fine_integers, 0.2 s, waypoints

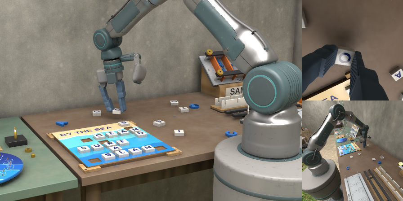R 629 30 42, -15 -10 -98, -80 -57 18, 28. Base. Camera -692 1090 528, 71 -65 -26, -67 -74 0
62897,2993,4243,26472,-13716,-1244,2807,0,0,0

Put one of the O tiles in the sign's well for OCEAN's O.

60731,6604,5310,25582,-15393,-1412,0,3,-6,-2
